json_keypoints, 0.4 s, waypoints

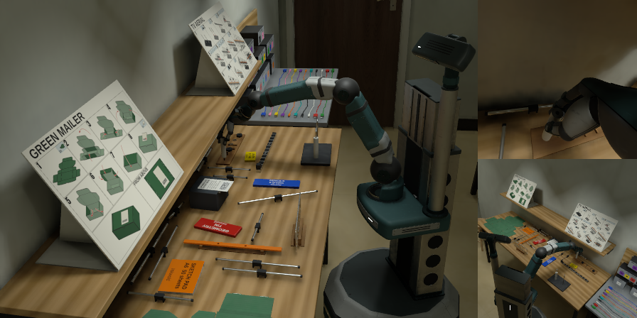R 636 -321 98, 37 20 -91, 48 -88 0, 12, tips 14 33 124, 21 59 126, 4 61 125. Base. Camera 847 1674 1025, -12 -88 -45, -98 17 -7
{"arm": {"points": [591.4, -345.1, 206.5, 628.0, -306.9, 97.7, 643.3, -334.6, 97.7], "thumb": [14.4, 33.4, 124.4], "index": [21.2, 59.3, 125.9], "middle": [4.4, 61.0, 125.4]}, "base": [0.0, 0.0, 0.000]}

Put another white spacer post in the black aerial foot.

{"arm": {"points": [547.7, -317.3, 255.5, 588.6, -288.9, 145.9, 598.8, -306.1, 147.0], "thumb": [16.5, 46.9, 120.3], "index": [20.3, 48.8, 122.3], "middle": [4.6, 55.4, 122.9]}, "base": [0.0, 0.0, 0.001]}
